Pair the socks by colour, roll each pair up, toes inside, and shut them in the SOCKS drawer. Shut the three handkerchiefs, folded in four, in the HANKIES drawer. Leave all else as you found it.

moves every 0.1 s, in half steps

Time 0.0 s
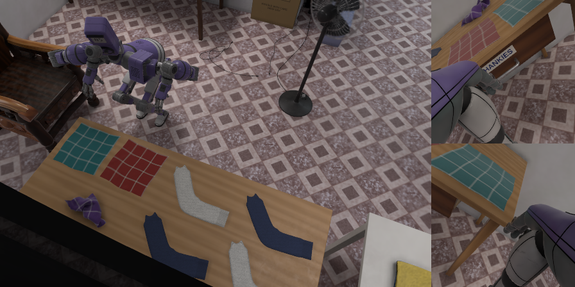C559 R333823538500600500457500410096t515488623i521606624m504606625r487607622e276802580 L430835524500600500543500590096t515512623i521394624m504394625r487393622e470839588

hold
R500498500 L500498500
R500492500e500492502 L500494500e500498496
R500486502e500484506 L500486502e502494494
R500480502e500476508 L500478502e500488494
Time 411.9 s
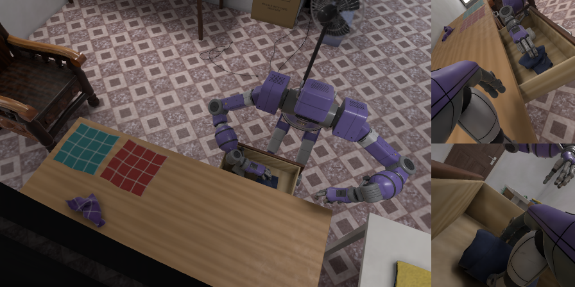C559 R578869420543588481581453465042t515518624i524575625m506575625r490540566e514816500 L642820369500600500596500474085t515503624i524403625m507403625r490460566e722795398

R502504499t500509500i500488500m500488500
Rt500509500i500488500m500488500
R500502500t500510500i500494500m500494500
R500502500t500509500i500494500m500494500
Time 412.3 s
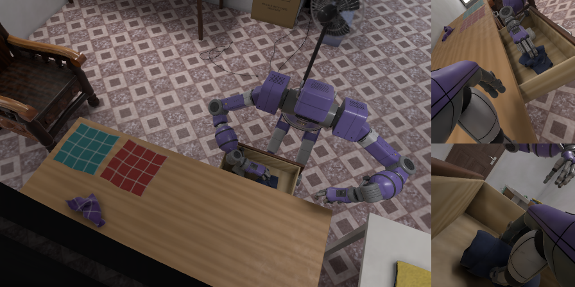C559 R578870420543588481581453465022t515527625i524564626m506564626r490540566e514816500 L642820369500600500596500474085t515503624i524403625m507403625r490460566e722795398

R502504499t500504499i500496499m500496499r500500499
Rt501508497i499492498m500493497r500500497
Rt501509497i499492498m500493497
R501504497r500500497
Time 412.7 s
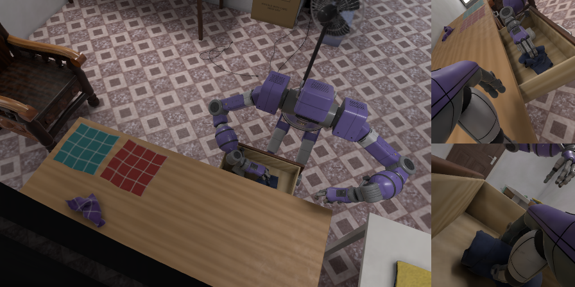C559 R578870420543588481581453465015t515530624i524559625m506560625r490540563e514816500 L642820369500600500596500474085t515503624i524403625m507403625r490460566e722795398

Rm500495499r500500497
R502502499r500500497
R502502499r500500497
R502504499r500501497
hold
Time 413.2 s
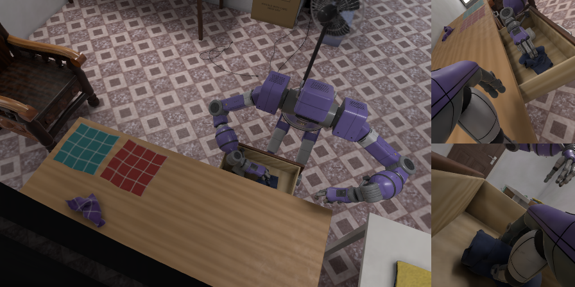C559 R578871419543588481581453465014t515530624i524559625m506560625r490540559e514817500 L642820369500600500597500474085t515503624i524403625m507403625r490460566e722795398

Rr500501498
Rr500501498
hold
Rr500501499
Rr499501499
hold
R500502500501500502500
R500500500503500505500
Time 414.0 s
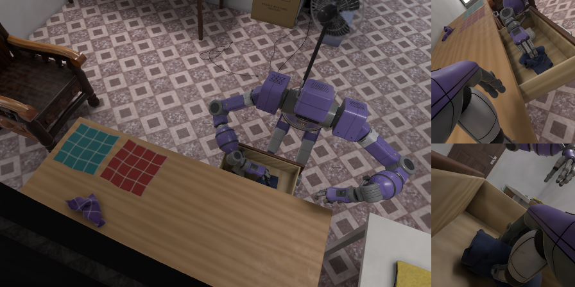C559 R578871419543588481581453465014t515530624i524559625m506560625r489543556e514817500 L642820369500600500597500474085t515503624i524403625m507403625r490460566e722795398

R498498501504500509500
R499496503507500514500
R499494503509500520500
R499492503511500523500
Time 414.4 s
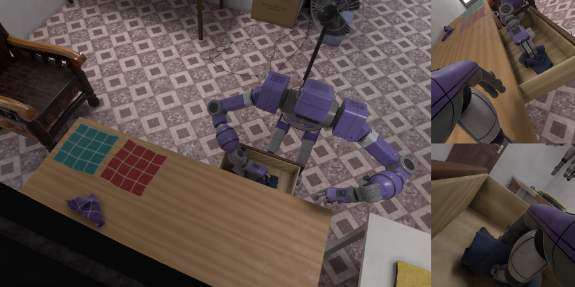C559 R578870420533593486586464463014t515530624i524559625m506559625r489543556e512814497 L642820369500600500597500474085t515503624i524403625m507403625r490460566e722795398

R498492501512500525500
R500492500511500528500
R502492499511500528500
R504492498513500527500
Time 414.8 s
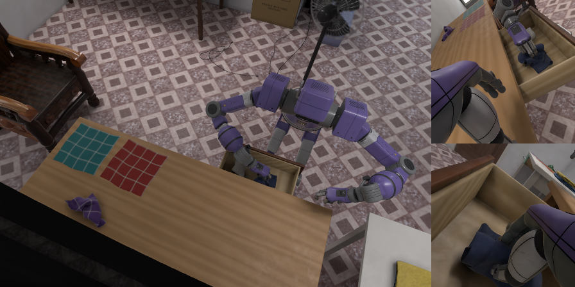C559 R577869420513599494591485461014t515530624i524559625m506559625r489543556e510812492 L642820369500600500596500474085t515503624i524403625m507403625r490460566e722795398

R505494497513498527500
R505496497511498528500
R505496497511500528500
R505496497511500528500
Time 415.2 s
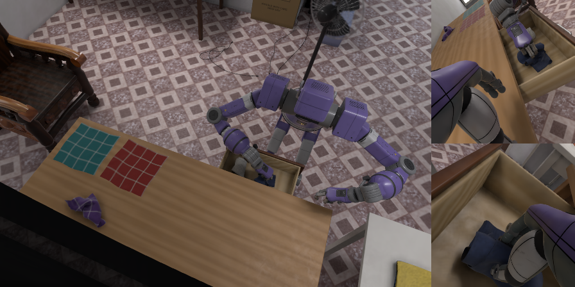C559 R577868420492600503592508461014t515530624i524558625m506559625r489543556e512815483 L642820369500600500596500474085t515503624i524403625m507403625r490460566e722795398

R505496497513498527500
R505496497513498527500
R505498497511498528500
R508500498511498528500
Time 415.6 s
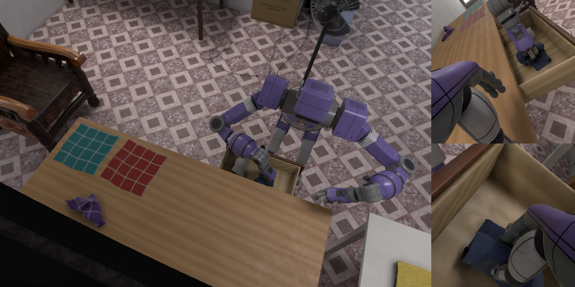C559 R577867420472595512588531464013t515530624i524558625m506558625r489543556e516818471 L642820369500600500596500474085t515503624i524403625m507403625r490460566e722795398

R507502497511500528500e525508441
R509504496511500528500e529506440
R511506495510498526500
R513508494511498528500
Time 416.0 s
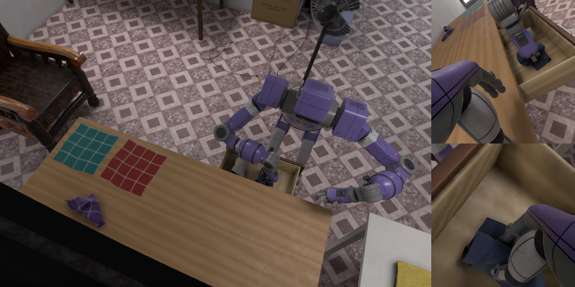C559 R579867420453586519580551468013t515530624i524558625m506558625r489543556e522820459 L642820369500600500596500474085t515503624i524403625m507403625r490460566e722795398

R513508494511500528500
R513508496509500524500e546518458
R513508496509498523500e548524470
R510508497508498516500e539520479
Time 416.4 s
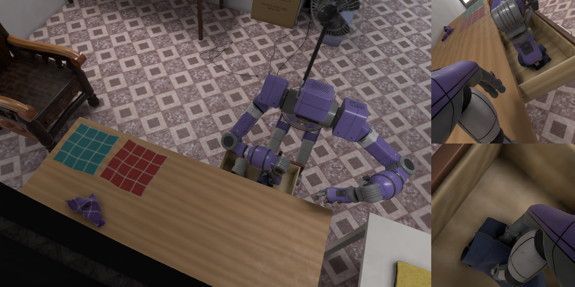C559 R581869419437574525569568473013t515530624i523558625m506558624r489543556e532824450 L642820369500600500596500474085t515503624i524403625m507403625r490460566e722795398

R507506497506498513500e526512485
hold
hold
hold
hold
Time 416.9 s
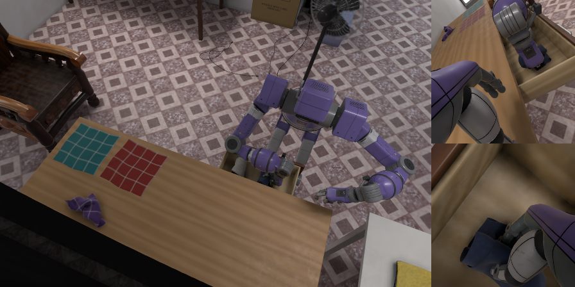C559 R581869418433569526565572475013t515530624i523558625m506558624r489543556e536825448 L642820369500600500596500474085t515503624i524403625m507403625r490460566e722795398

hold
R504502498500500504500
R507502497501502506500
R509502496503502505500e519510493
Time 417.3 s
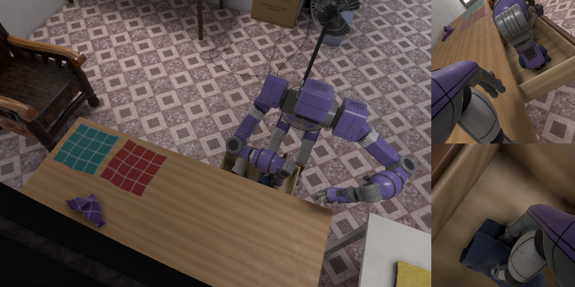C559 R582869418431567527563574475013t515530624i523558625m506558624r489543556e537826446 L642820369500600500597500474085t515503624i524403625m507403625r490460566e722795398

R509502496503500505500e520512495
R507504497503500505500e519508493
R509502496501500506500e516504492
Re509502496
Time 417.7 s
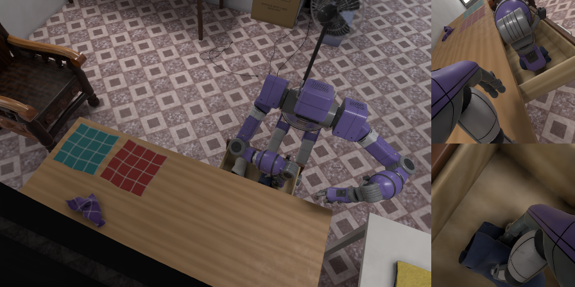C559 R584870417429564528559577476013t515530624i523558625m506558624r489543556e541827445 L642820369500600500597500474085t515503624i524403625m507403625r490460566e722795398

hold
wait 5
R502498499t500504499i500501500m500502500r501499502
R502496499t500497500i500508501m500509501r501499505
R502496499t500493500i500513500m500513501r500500507
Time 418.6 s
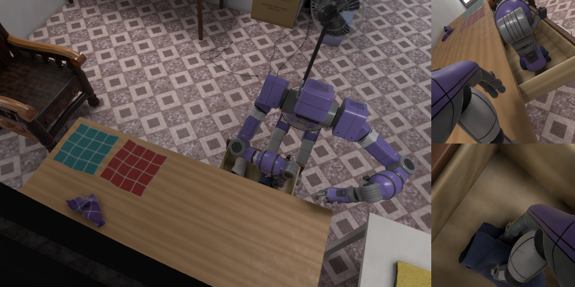C559 R584869417429564528559577476017t515529624i524561625m506561625r490542558e542827445 L642820369500600500597500474085t515503624i524403625m507403625r490460566e722795398

Rt500492501i500512500m500512501r500500507
R501496497t500494500i500507500m500506500r500499505
Rt500498500i500502500r500498503
R502498499
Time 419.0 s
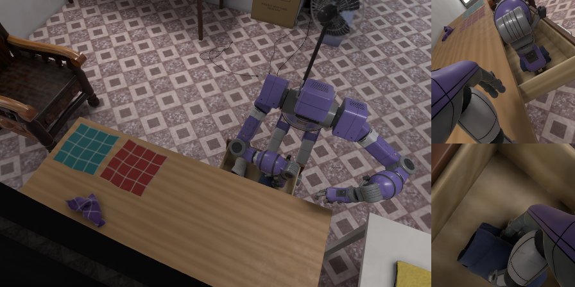C559 R585869417429564528559577476036t515521624i524572626m506572625r490541565e542827444 L642820369500600500597500474085t515503624i524403625m507403625r490460566e722795398

hold
hold
hold
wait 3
R505490497499498494500
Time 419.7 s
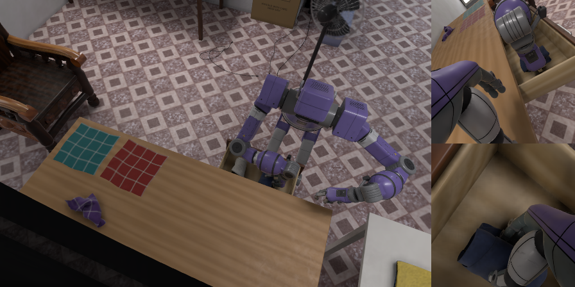C559 R585868417429565528560576476036t515521624i524572625m506572625r490540566e542827444 L642820369500600500597500474085t515503624i524403625m507403625r490460566e722795398

R513482494497498488500
R514474493495500485500
R514468493493500481500
R511464495491500476500
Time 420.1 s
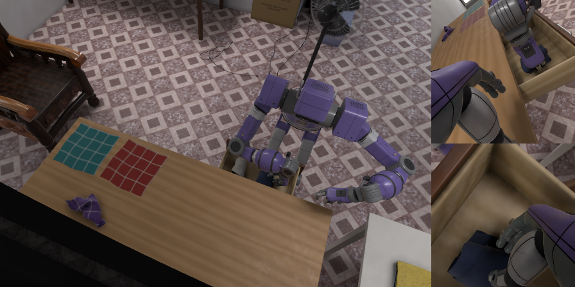C559 R588862415438575524570566473036t515521624i524572625m506572625r490540566e541827445 L642820369500600500597500474085t515503624i524403625m507403625r490460566e722795398

R507464497490500474500
R504464498489500472500
R498462501489502472500
R489460505490504474500
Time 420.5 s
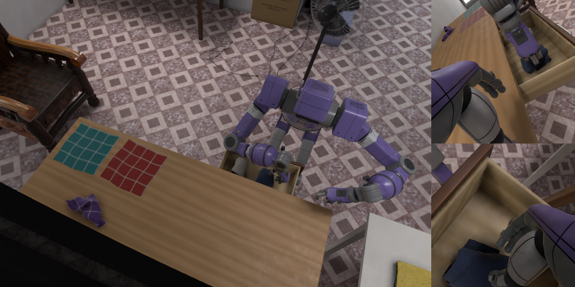C559 R589854415456588517582548467036t515521624i524572625m506572625r490540566e535826450 L642820369500600500597500474085t515503624i524403625m507403625r490460566e722795398

R481458507490504474500
R472458511489506472500
R463458515489506472500
R457460516490506474500
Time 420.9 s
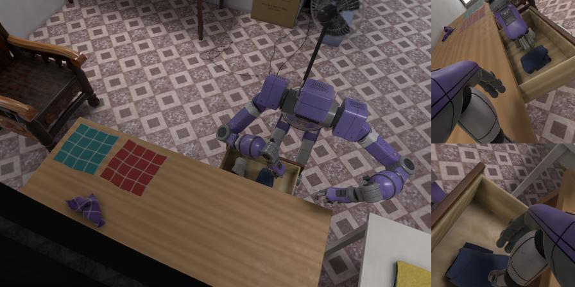C559 R583845417476597510588526461036t515521624i524572625m506572625r490540566e525824461 L642820369500600500597500474085t515503624i524403625m507403625r490460566e722795398

R455464517489508477500
R451468519488514479500
R448468521489518481500
R443470525489520481500
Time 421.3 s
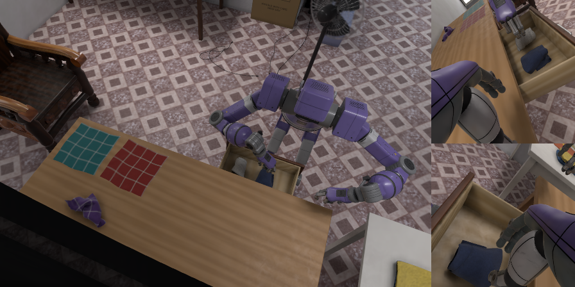C559 R573838421492600503586508450036t515521624i524572625m506572625r490540566e515819480 L642820369500600500597500474085t515503624i524403625m507403625r490460566e722795398

R435474527489522481500
R430476529490522483500
R428478530490520485500
R437484526491516486500e483392603
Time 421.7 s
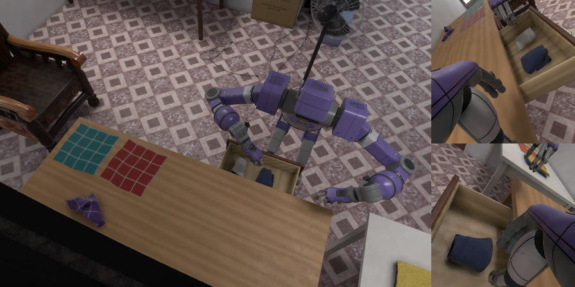C559 R558832427505600494577492437036t515521624i524572625m506572625r490540566e508803507 L642820369500600500597500474085t515503624i524403625m507403625r490460566e722795398

R453490518493512490500e494418571
R460490515495510494500e513478551
R461490516495508494500
R459492517495508494500
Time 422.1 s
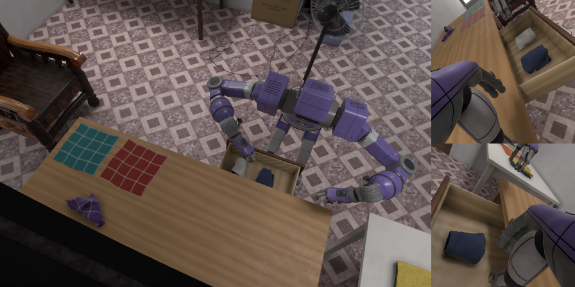C559 R550830430511599489572484432036t515521624i524572625m506572625r490540566e511796520 L642820369500600500597500474085t515503624i524403625m507403625r490460566e722795398

R467496514497508495500
hold
R496500502
hold
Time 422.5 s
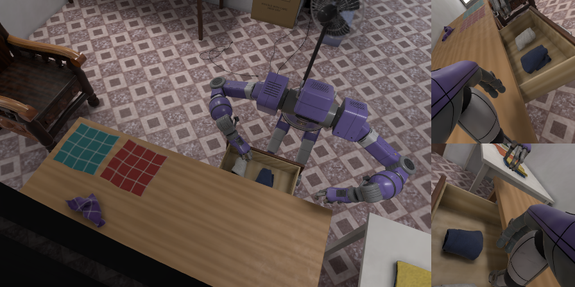C559 R547829432512598488570483430036t515521624i524572625m506572625r490540566e515801524 L642820369500600500597500474085t515503624i524403625m507403625r490460566e722795398

hold
B499499500
B497496500
B493491500
L499500503 B488486500
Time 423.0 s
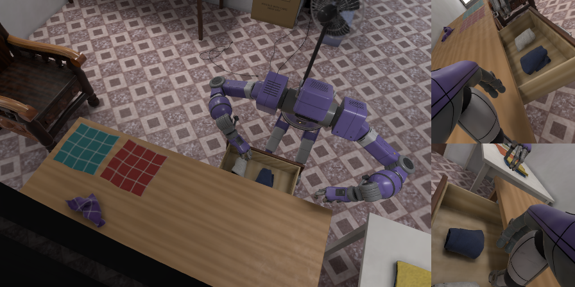C559 R546829434512599488570483430036t515521624i524572625m506572625r490540566e513801526 L641820371500600500596500474085t515503624i524403625m507403625r490460566e721795400

B484482500
B480478500
B477474500
B475471500
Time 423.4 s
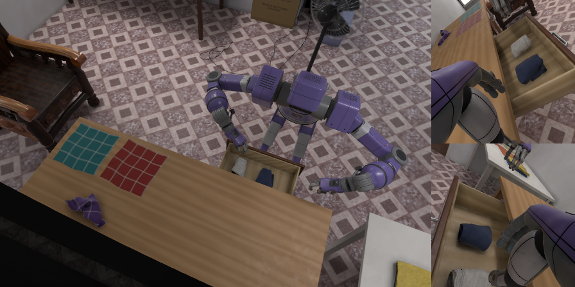C559 R541829446512599488570483430036t515521624i524572625m506572625r490540566e508801538 L636820383500600500596500474085t515503624i524403625m507403625r490460566e716795412

B473469500
B471467500
B469464500
B468463500
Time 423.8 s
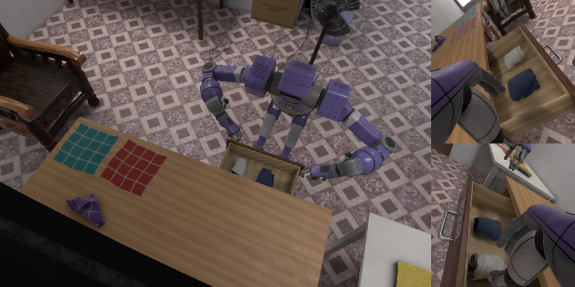C559 R533829463512599488570483430036t515521624i524572625m506572625r490540566e501801556 L628820401500600500597500474085t515503624i524403625m507403625r490460566e708795429

B468463500
B469464500
B470465500
B471466499
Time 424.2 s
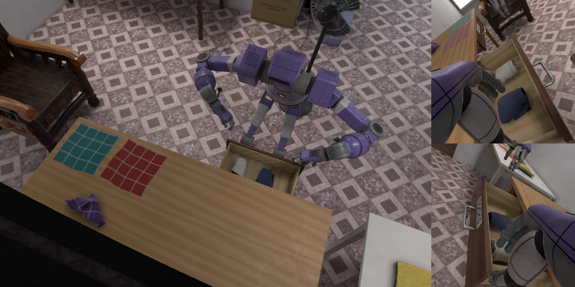C559 R524829483512599488570483430036t515521624i524572625m506572625r490540566e492801575 L619820420500600500597500474085t515503624i524403625m507403625r490460566e700795449

B473469499
B475472500
B479476500
B482479500
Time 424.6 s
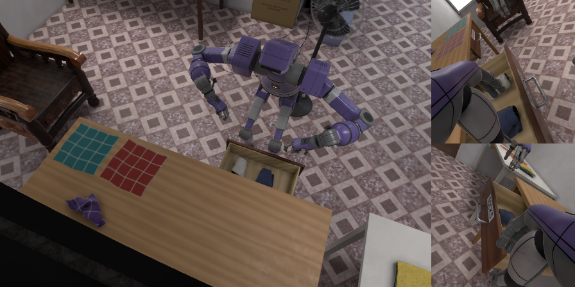C559 R518829499512599488570483430036t515521624i524572625m506572625r490540566e485801591 L613820436500600500596500474085t515503624i524403625m507403625r490460566e693795464

B485483500
B489487500
B493492500
hold
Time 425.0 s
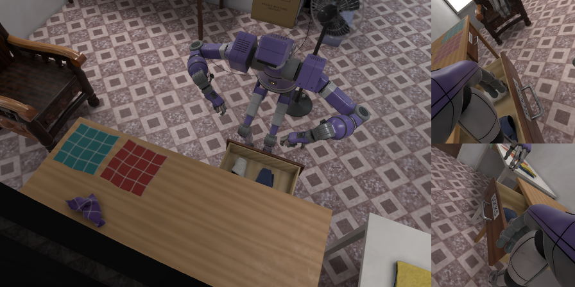C559 R514829506512598488570483430036t515521624i524572625m506572625r490540566e482801598 L609820443500600500596500474085t515503624i524403625m507403625r490460566e690795471

hold
hold
L506500499501498502500t500494500i500506500m499506500
L512500501501494506500t500489500i500511500m499511500
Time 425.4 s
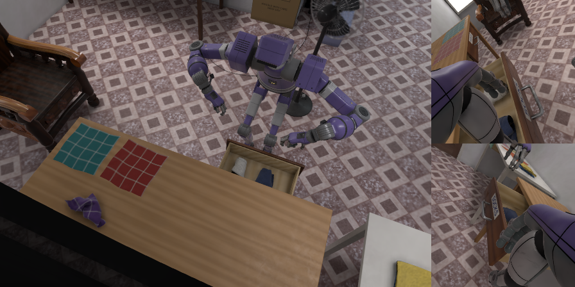C559 R515829505512599488570483430036t515521624i524572625m506572625r490540566e482801598 L610820443499600500597501474082t515502624i524405625m507405625r490460566e691794472

L521504501501492511500t500488500i500512500m500512500
L524504499501490511500t500489500i500512500m500512500
L521504499501490511500t500489500i500512500m500512500e531474536
L521506499502490513500t500490500i500512500m500512500e521514539
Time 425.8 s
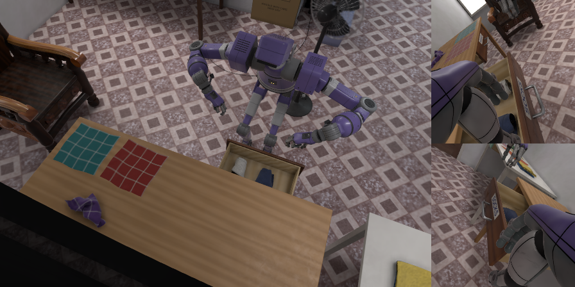C559 R515829506512598488570483430036t515521624i524572625m506572625r490540566e482801598 L614820443491600500598509481051t515487625i524421626m506421625r490460566e698787479

L524510500502488514500t500490500i500512500m500512500e512550543
L525512501502486514500t500491500i500512500m500512500
L526514503502486514500t500490500i500513500m500512500
L521516503502486514500t500490500i500506500
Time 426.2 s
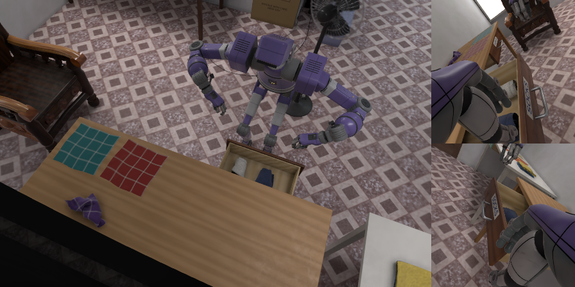C559 R515829506512598488570483430036t515521624i524572625m506572625r490540566e482801598 L619823443479598501597521491023t515475625i524437626m506436626r490460566e699801490

L520516504502486513500t500489500i500506500m500506500
L516516506502486514500t500498499i500503499m500502499
L512518507501486515500t500496499i499506499m500505499r500499498
L510520506501486515500t500496500i500501500m500501500r500500501
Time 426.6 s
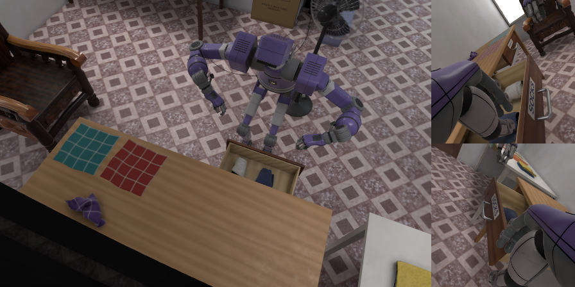C559 R515829506512599488570483430036t515521624i524572625m506572625r490540566e482801598 L622826444468595499595532502009t515467624i523443625m506443625r490460565e697812500

L507520510500486513500t500497500i500501500m500501500r500500501
L503522512498486514500t499500500i501499500m500499500
L503526512496488515500t500499500
L503530512496488515500t500499500i500499500
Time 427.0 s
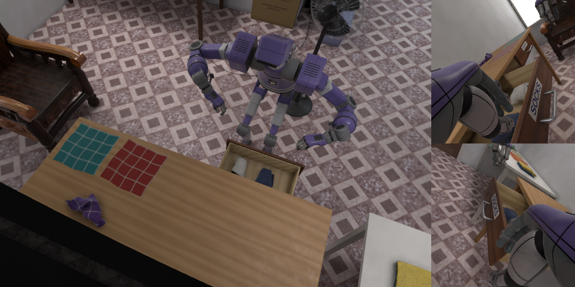C559 R515829506512599488570483430036t515521624i524572625m506572625r490540566e482801598 L623831446458590494590543511006t515465624i524443625m506443625r490460566e694821512

L502532513497486517500
L500536513497486517500
L500536513496486515500
L497538512498486514500
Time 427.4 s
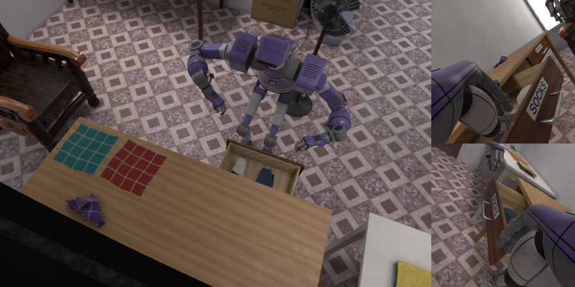C559 R515829506512599488570483430036t515521624i524572625m506572625r490540566e482801598 L623839449448584486582554519005t515464624i524443625m506443625r490460566e687828525

L496538511498488514500
L496540511496488515500
L493540508496486515500
L487542506497484512500
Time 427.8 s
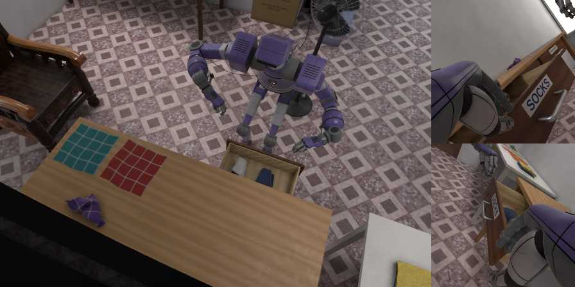C559 R515829506512599488570483430036t515521624i524572625m506572625r490540566e482801598 L621847450440577479573564526005t515464624i524443625m506443625r490460566e678834536

L484542503495482509500
L478542500495480507500
L471544499496480506500e457512532
L465546497497482508500e475504526
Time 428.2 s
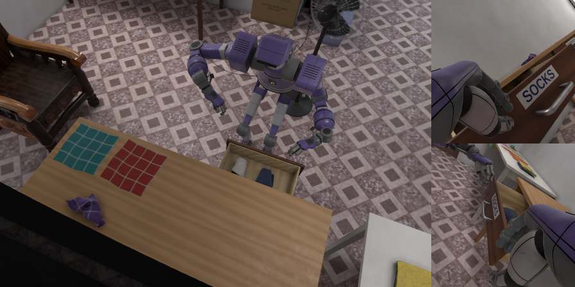C559 R515829506512599488570483430036t515521624i524572625m506572625r490540566e482801598 L616856450439572467564569534005t515464624i524443625m506443625r490460566e668838544

L466546494495482509500e484502517
L465544492496482506500e482504513
L471536494497486504500e479506508
L476528496497490504500e480506505
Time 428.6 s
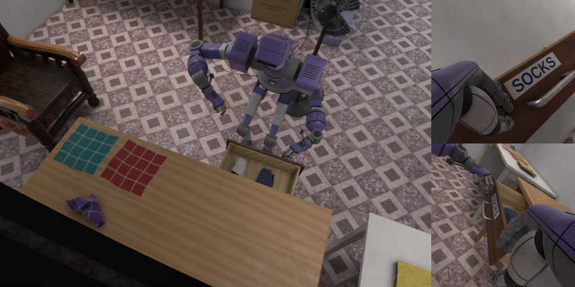C559 R515829506512599488570483430036t515521624i524572625m506572625r490540566e482801598 L609866448440568458556573539005t515464624i524443625m506443625r490460566e664839547

L485518496499494503500e488504503
Le496502502
hold
L500500500
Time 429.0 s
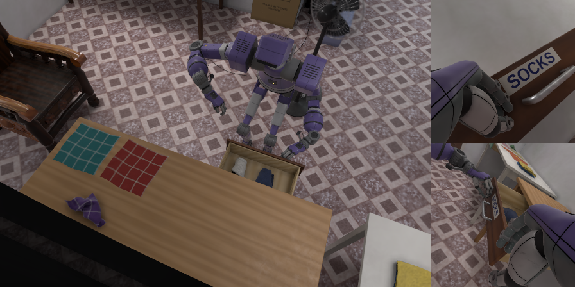C559 R515829506512599488570483430036t515521624i524572625m506572625r490540566e482801598 L607868448440567456554574540005t515464624i524443625m506443625r490460566e662840547

hold
L499500498
L497500495e508500494
L496500491e511500490
L501500502m500499501e495500503
